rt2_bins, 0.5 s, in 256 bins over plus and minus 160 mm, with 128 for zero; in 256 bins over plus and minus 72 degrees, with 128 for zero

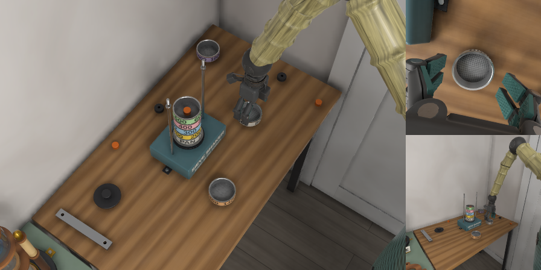R 596 -521 57, 0 0 -100, -29 -96 0, 98. Camera 444 425 1458, 16 -49 -86, -95 -32 0

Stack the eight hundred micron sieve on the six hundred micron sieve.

0 128 128 114 127 128 128 39
